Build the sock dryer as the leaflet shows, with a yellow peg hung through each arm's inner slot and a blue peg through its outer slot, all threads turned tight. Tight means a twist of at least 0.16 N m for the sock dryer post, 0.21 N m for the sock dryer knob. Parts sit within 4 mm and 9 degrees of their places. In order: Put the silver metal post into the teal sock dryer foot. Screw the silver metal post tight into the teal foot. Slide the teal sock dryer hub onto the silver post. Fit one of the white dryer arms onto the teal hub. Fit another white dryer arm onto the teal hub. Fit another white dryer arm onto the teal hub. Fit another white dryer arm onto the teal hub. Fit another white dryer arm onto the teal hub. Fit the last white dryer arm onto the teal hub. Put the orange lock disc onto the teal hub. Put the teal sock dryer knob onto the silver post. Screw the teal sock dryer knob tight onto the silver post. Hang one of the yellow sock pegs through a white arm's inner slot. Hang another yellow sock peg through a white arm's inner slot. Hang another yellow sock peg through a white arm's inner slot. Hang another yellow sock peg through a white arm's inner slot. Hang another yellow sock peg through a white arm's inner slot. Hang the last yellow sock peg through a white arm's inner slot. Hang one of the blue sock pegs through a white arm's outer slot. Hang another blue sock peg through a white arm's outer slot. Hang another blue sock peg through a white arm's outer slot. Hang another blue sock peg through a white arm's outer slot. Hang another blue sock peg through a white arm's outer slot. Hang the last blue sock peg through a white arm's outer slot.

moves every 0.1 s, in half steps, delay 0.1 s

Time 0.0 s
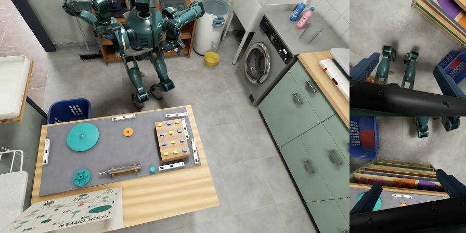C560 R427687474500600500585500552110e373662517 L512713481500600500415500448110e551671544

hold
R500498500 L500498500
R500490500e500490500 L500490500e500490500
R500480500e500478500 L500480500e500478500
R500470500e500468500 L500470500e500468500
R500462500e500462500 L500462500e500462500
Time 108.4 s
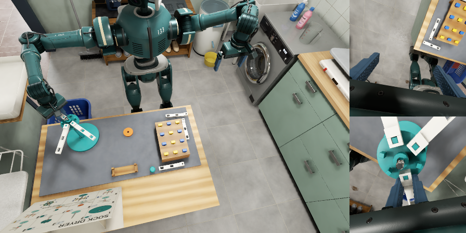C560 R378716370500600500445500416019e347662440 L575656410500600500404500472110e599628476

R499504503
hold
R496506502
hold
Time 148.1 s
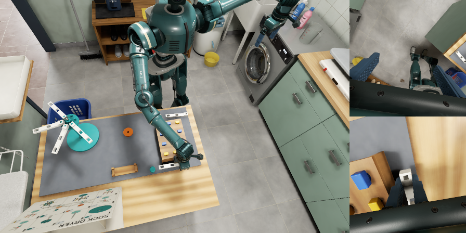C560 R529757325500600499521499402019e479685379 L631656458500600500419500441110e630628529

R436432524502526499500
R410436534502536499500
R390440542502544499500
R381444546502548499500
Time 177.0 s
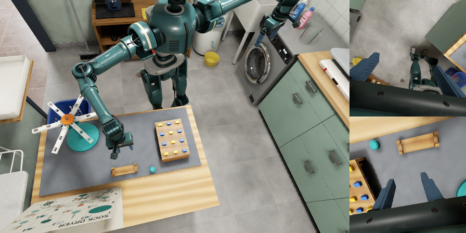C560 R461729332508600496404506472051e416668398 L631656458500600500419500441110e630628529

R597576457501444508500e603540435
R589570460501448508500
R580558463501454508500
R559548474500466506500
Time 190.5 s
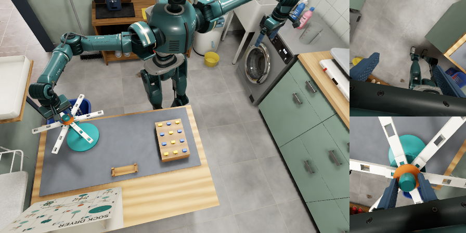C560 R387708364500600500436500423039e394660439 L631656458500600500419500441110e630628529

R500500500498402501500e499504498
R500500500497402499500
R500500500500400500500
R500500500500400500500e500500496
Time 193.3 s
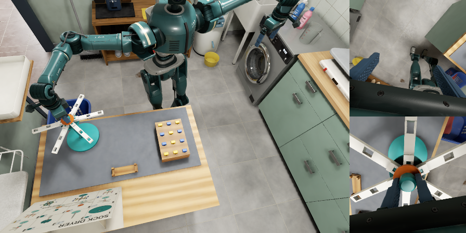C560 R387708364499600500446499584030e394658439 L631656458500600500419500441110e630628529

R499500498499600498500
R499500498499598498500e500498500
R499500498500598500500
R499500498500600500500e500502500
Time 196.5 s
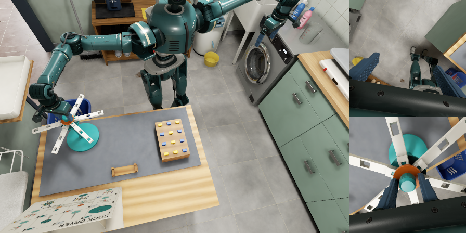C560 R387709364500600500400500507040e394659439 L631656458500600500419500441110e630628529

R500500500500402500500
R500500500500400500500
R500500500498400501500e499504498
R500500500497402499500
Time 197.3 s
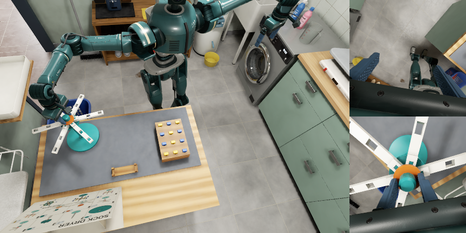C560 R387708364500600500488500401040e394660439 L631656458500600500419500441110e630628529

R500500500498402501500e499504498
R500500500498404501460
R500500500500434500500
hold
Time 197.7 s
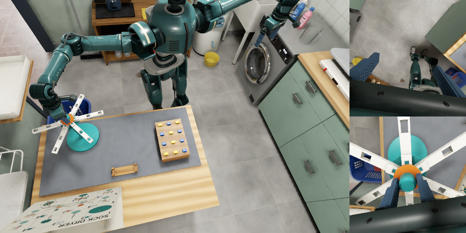C560 R387709364500600500556500417031e394660439 L631656458500600500419500441110e630628529

R500500500500496500500
R500500500500502500500
R500500500500534500500
R500500500502576499500e500504496
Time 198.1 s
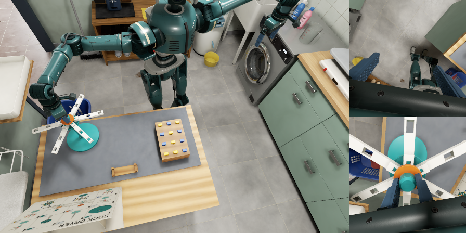C560 R387709364500600500557500418030e394660439 L631656458500600500419500441110e630628529

R500500500502596499500
R500500500502598499500
R500500500502598499500e500502500
R500500500502598499500
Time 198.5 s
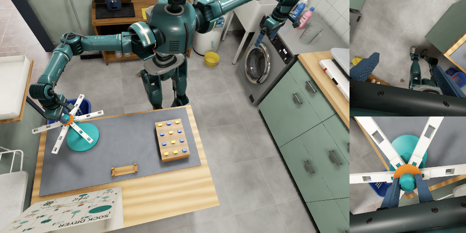C560 R387709364500600500490500401030e394660439 L631656458500600500419500441110e630628529

R502500499502600499500
R500500500502600499500e500500496
R500500500501598497500
R500500500501598497500
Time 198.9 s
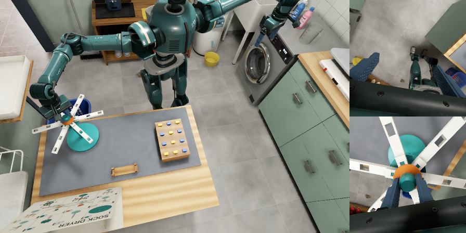C560 R387709364499600500424499435030e394660439 L631656458500600500419500441110e630627529

R501500497501600497500e501496497
R501500497501600497500
R499500498501598497500e500502496
R499500498501598497500
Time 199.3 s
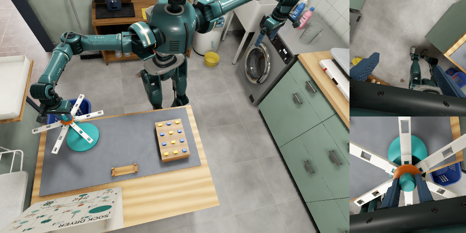C560 R387709364499600500400499506030e394659439 L631656458500600500419500441110e630628529

R499500498501600497500
R499500498501600497500e500502496
R499500498501598497500
R499500498499598498500
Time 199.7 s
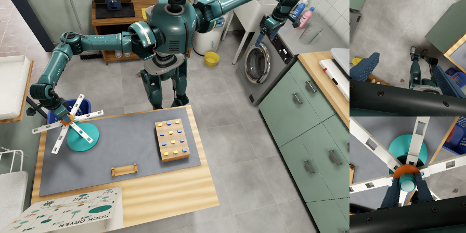C560 R387709364500600500431499573030e394659439 L631656458500600500419500441110e630628529

R499500498500600500500e500500500
R499500498500600500500
R497500499500598500500
R497500499500598500500e500500500
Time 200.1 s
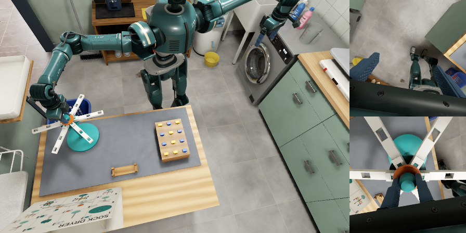C560 R387709364500600500500500600030e394658439 L631656458500600500419500441110e630627529

R497500499500600500500
R497500499502598499500
R498500501502598499500e501498502
R498500501502596499500
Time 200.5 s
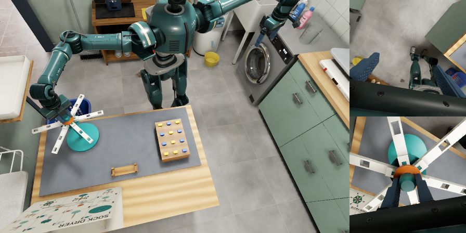C560 R387709364500600500569500573030e394657439 L631656458500600500419500441110e630628529

R500500500502566499500
hold
hold
hold
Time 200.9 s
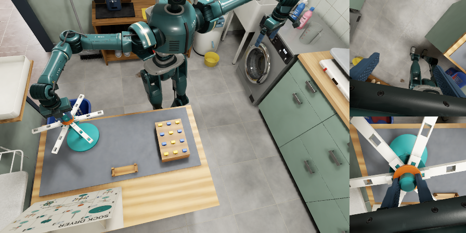C560 R387709364500600500591500541030e394657439 L631656458500600500419500441110e630628529

R500500500499502498510
hold
R500500500502500499500
hold
R500500500500484500500
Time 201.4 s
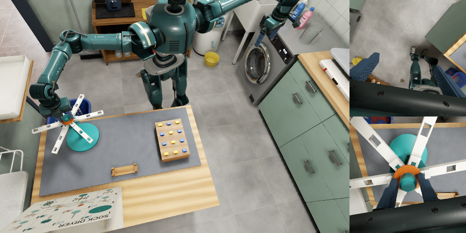C560 R387709364500600500591500541040e394657439 L631656458500600500419500441110e630628529

R500500500500444500500e499508498
R500500500500414500500
R500500500499404498500
R498500501500402500500e500508504
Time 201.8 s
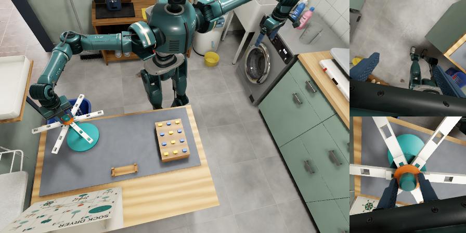C560 R387709364500600500570500571040e394658439 L631656458500600500419500441110e630628529

R500500500498400501500
R500502500498400501500
R500500500500402500500
R500500500500402500500e500508500
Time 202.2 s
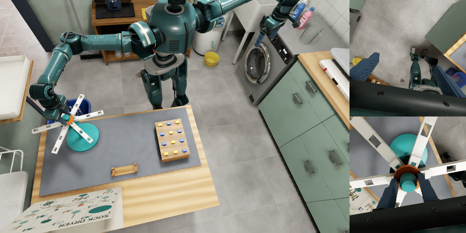C560 R387709364500600500501500600040e394658439 L631656458500600500419500441110e630627529

R500500500498400501500
R500500500498400501500
R500500500500402500500
R500500500500402500500e500504500
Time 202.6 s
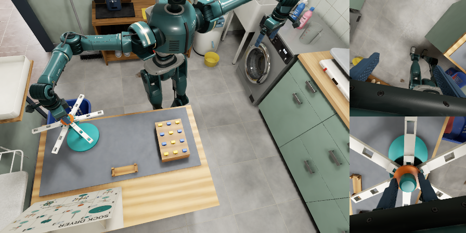C560 R387709364500600500432500573040e394659439 L631656458500600500419500441110e630628529

R500500500500402500500
R500500500499402498500e500506500
R500500500499402498500
R500500500498402501500
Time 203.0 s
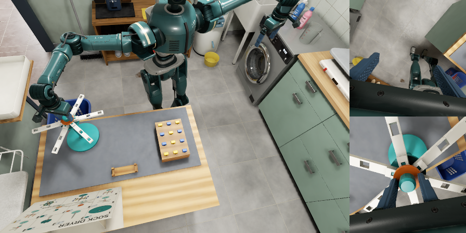C560 R387709364500600500400500507040e394659439 L631656458500600500419500441110e630628529

R500500500498400501500e499502498
R500500500500400500500
R500502500500402500500
R500500500498402501500e499504498
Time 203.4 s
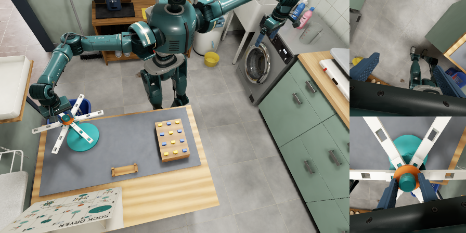C560 R387709364500600500423500436040e394659439 L631656458500600500419500441110e630628529

R500500500497402499500
R500502500499402498500
R500500500500402500500e500504500
R500500500500400500500
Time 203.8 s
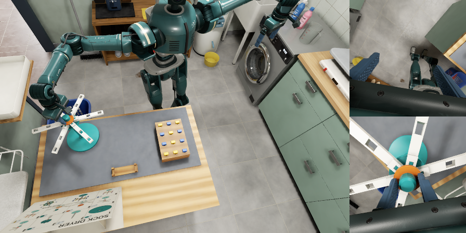C560 R387709364500600500488500401040e394660439 L631656458500600500419500441110e630628529

R500500500500400500500
R500500500498418501460e499506498
R500500500498456501500
hold
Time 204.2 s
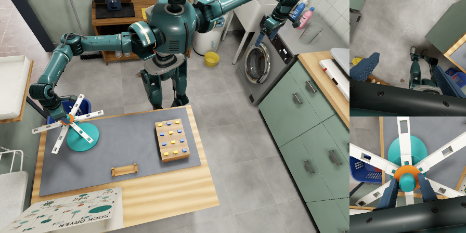C560 R387709364500600500556500417035e394661439 L631656458500600500419500441110e630628529

hold
R500500500500516500500
R500500500502556499500
R500500500502588499500
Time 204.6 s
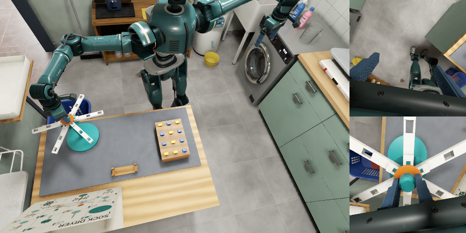C560 R387709364500600500557500418029e394661439 L631656458500600500419500441110e630628529

R500500500502598499500e501498502
R500500500502600499500
R500500500502602499500e500502500
R500500500502602499500
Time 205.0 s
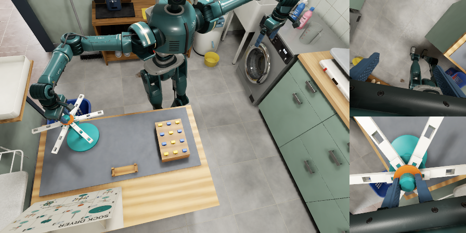C560 R387709364500600500489500401029e394660439 L631656458500600500419500441110e630628529

R500500500502600499500
R500500500502600499500e500504496
R500500500501600497500
R500500500501600497500
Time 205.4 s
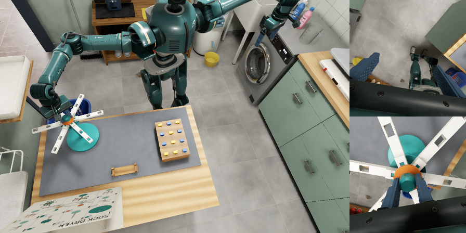C560 R387709364499600499423499437029e394660439 L631656458500600500419500441110e630628529

R500500500501600497500
R500500500501600497500e500500496
R500500500501600497500
R500500500501602497500e500500496
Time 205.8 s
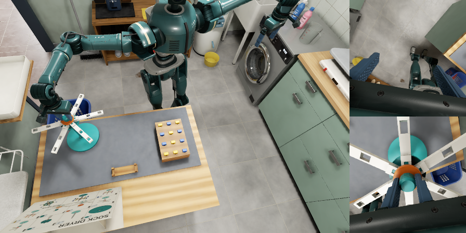C560 R387709364499600500400499508029e394659439 L631656458500600500419500441110e630628529

R500500500501602497500
R500500500501600497500e500504500
R499500498501600497500
R499500498499600498500
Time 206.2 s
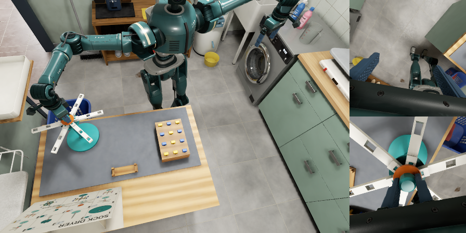C560 R387709364499600500434499575029e394659439 L631656458500600500419500441110e630628529

R500500500499600498500e499502498
R499500498499596498500
R499500498499584498500
R500500500499570498500
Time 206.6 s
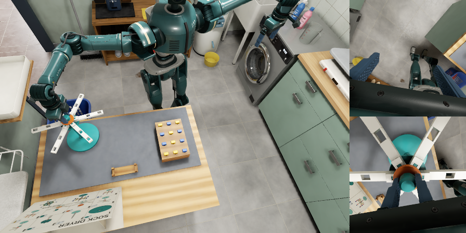C560 R387709364500600500503500600029e394659439 L631656458500600500419500441110e630628529

R500500500500554500500
R499500498500538500500
R499500498499522498500e500504500
R500500500500512500500
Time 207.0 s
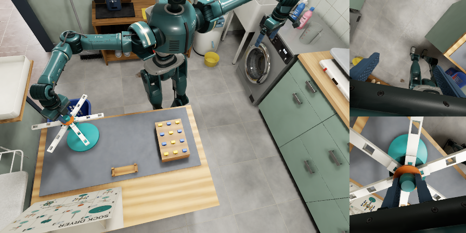C560 R387709364500600500543500590029e394657439 L631656458500600500419500441110e630628529

R500500500500508500500
R500500500499508498500
R500500500500508500500
R499500498500506500500
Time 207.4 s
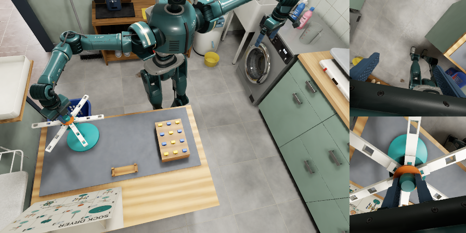C560 R387709364500600500549500587029e394658439 L631656458500600500419500441110e630628529

R499500498499506498500
hold
hold
R500500500500504500500
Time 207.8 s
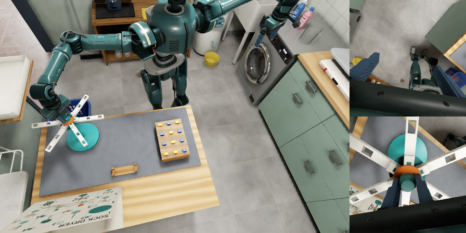C560 R387709364500600500551500586029e394658439 L631656458500600500419500441110e630628529

hold
hold
hold
R500500500500502500516
hold
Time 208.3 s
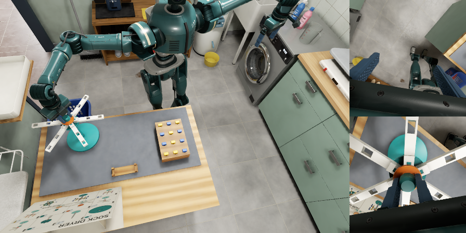C560 R387709364500600500552500585029e394658439 L631656458500600500419500441110e630628529

hold
hold
R500494500
R500476500
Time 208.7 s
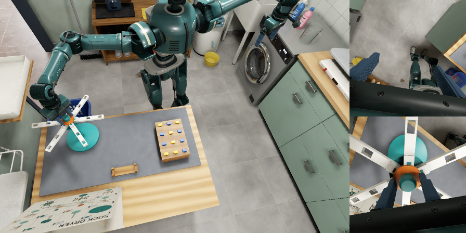C560 R387709364500600500553500585045e394658439 L631656458500600500419500441110e630628529

R500460500
R500456500e501502497
R500464500e501502497
R500482500
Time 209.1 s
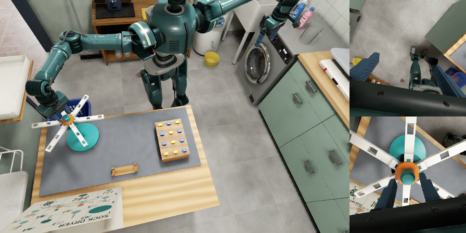C560 R387702364500600500553500585045e394657439 L631656458500600500419500441110e630628529

R500496500
hold
hold
B499499498
B497493491
